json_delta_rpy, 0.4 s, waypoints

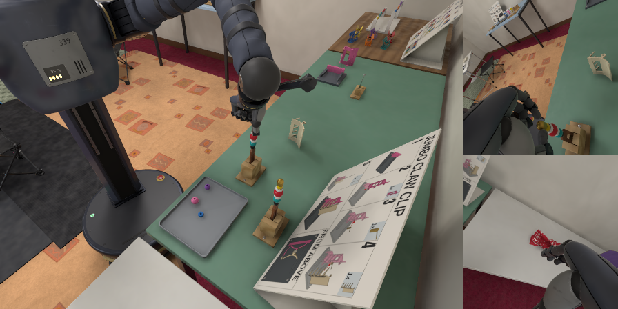R 477 -295 384, 0 0 -100, 100 0 0, 96, tips 15 -12 123, 21 106 124, 4 106 125, -13 107 122, -28 104 102. L 545 307 182, 0 1 -100, 84 -54 0, 9, tips 18 -30 106, 18 -64 108, 7 -44 74, -10 -41 66, -21 -39 60. Base. Camera 903 -51 584, -56 44 -70, 63 77 -1

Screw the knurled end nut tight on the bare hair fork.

{"right": {"position": {"x": 0.2, "y": 1.1, "z": 0.4}}, "left": {"position": {"x": 0.3, "y": 1.0, "z": -0.5}, "rotation": {"roll": -0.1, "pitch": 0.0, "yaw": -0.1}, "grip": 0.06, "thumb": {"thumb_x": 0.0, "thumb_y": -4.0, "thumb_z": 0.0}, "index": {"index_x": 1.0, "index_y": 4.0, "index_z": 0.0}, "middle": {"middle_x": 0.0, "middle_y": 0.5, "middle_z": -0.3}, "ring": {"ring_x": 0.0, "ring_y": 0.0, "ring_z": -0.8}, "little": {"little_x": -0.5, "little_y": -0.1, "little_z": -0.6}}, "base": {"forward": 0.2, "left": 0.0, "turn_left": 0.0}}
